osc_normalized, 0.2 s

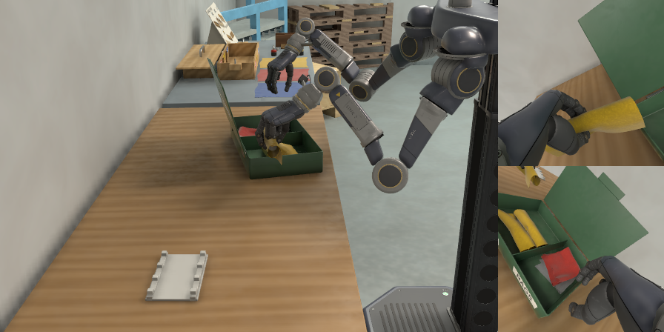R 532 -376 1003, 5 4 -100, 79 61 7, 39, tips 15 20 124, 23 74 125, 6 74 125, -10 40 66, -21 39 59. L 563 153 989, 24 -4 -97, -94 -28 -22, 13, tips 14 -31 123, 26 -60 126, 6 -59 125, -10 -43 56, -22 -42 51. Base. Camera 521 1647 1542, 6 -92 -38, -100 -5 -4

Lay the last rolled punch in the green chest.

[0.000, 0.000, 0.000, 0.000, 0.000, 0.000, 0.18, 0.000, 0.000, 0.000, 0.000, 0.000, 0.000, 0.000, 0.000, 0.000, 0.000, 0.000, 0.000, 0.000, 0.000, 0.000, 0.022, -0.194, 0.000, -0.004, -0.033, 0.015, 0.99, 0.000, 0.000, 0.000, 0.000, 0.000, 0.000, 0.000, 0.000, 0.000, 0.000, 0.000, 0.000, 0.000, 0.000, 0.000, 0.000, 0.000, 0.000]
